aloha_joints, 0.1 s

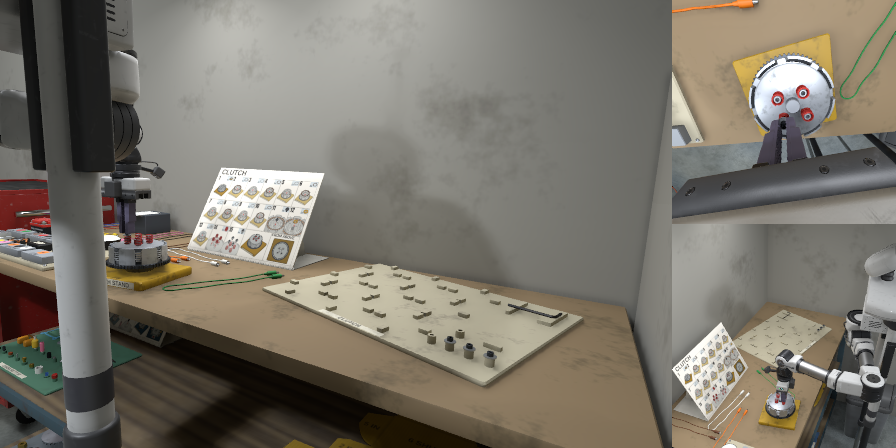R joints -108 92 90 125 88 89 160, 518 278 124, 0 0 -100, 5 -100 0, 8. Torso joints 679. Base. Camera -174 -592 299, 90 42 -14, 43 -90 4
[-1.877, 1.601, 1.563, 2.184, 1.537, 1.562, 2.790, 0.08, 0.679, 0.000, 0.000, 0.000]

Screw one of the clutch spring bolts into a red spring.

[-1.877, 1.601, 1.564, 2.184, 1.537, 1.562, 2.894, 0.21, 0.679, 0.000, 0.000, 0.000]
